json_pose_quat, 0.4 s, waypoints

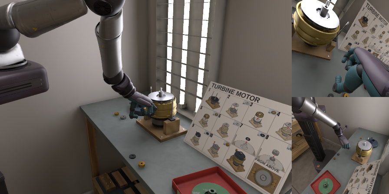R 465 -201 136, 1 1 -100, 78 -63 0, 25, tips 16 19 106, 16 74 107, 6 44 74, -10 40 66, -21 39 59. Base. Camera -192 -754 572, 72 59 -37, 63 -78 -1
{"arm": {"position": [0.465, -0.201, 0.136], "rotation": [0.001, -0.902, -0.431, -0.006], "gripper": 0.025, "thumb": [0.016, 0.019, 0.106], "index": [0.016, 0.074, 0.107], "middle": [0.006, 0.044, 0.074], "ring": [-0.010, 0.040, 0.066], "little": [-0.021, 0.039, 0.059]}, "base": [0.000, 0.000, 0.000]}

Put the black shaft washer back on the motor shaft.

{"arm": {"position": [0.374, -0.217, 0.035], "rotation": [0.002, -0.916, -0.401, -0.006], "index": [0.016, 0.075, 0.108], "middle": [0.006, 0.044, 0.075], "ring": [-0.009, 0.040, 0.066], "little": [-0.021, 0.039, 0.060]}}
